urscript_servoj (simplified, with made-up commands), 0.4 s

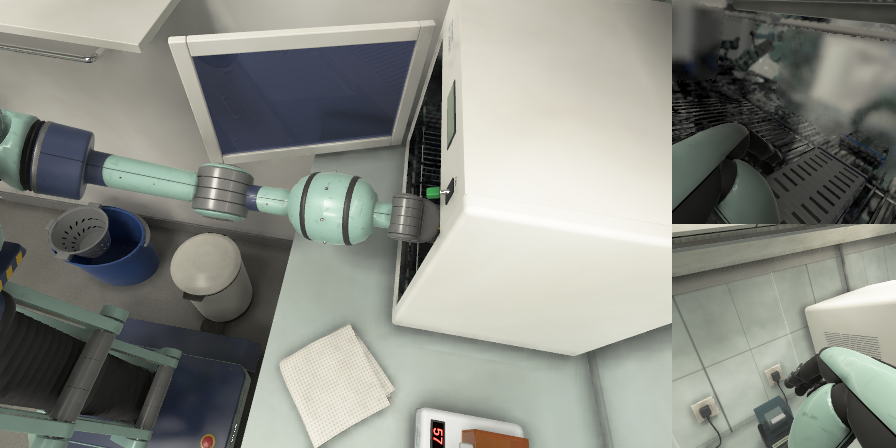R joints 59 69 -20 139 -129 89 -70, 500 -290 382, 66 47 -58, 68 -71 19, 96, tips 15 -12 123, 21 106 124, 4 106 125, -13 107 122. L joints 63 14 -23 45 -2 -48 91, 868 315 116, 67 -30 -67, -46 -88 -7, 96, tips 17 13 123, 22 -103 125, 4 -101 125, -12 -100 121. Torso joints 414. Camera 592 -46 723, -4 52 -85, 99 16 6
right: servoj([1.0337, 1.2046, -0.3565, 2.4200, -2.2518, 1.5459, -1.2133])
right: rq_move(0)
right: set_thumb([0.015, -0.012, 0.123])
right: set_index([0.021, 0.106, 0.124])
right: set_middle([0.004, 0.106, 0.125])
right: set_ring([-0.013, 0.107, 0.122])
left: servoj([1.0911, 0.2493, -0.4022, 0.7786, -0.0288, -0.8451, 1.5957])
left: rq_move(0)
left: set_thumb([0.017, 0.013, 0.123])
left: set_index([0.022, -0.103, 0.125])
left: set_middle([0.004, -0.101, 0.125])
left: set_ring([-0.012, -0.100, 0.121])
set_torso([0.414])

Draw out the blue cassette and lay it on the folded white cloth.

right: servoj([1.0365, 1.2008, -0.3596, 2.4186, -2.2539, 1.5485, -1.2144])
left: servoj([1.0596, 0.2869, -0.3948, 0.8432, -0.0248, -0.9043, 1.5756])
left: rq_move(2)
left: set_thumb([0.015, 0.012, 0.123])
left: set_index([0.021, -0.106, 0.125])
left: set_middle([0.004, -0.092, 0.125])
left: set_ring([-0.013, -0.090, 0.121])
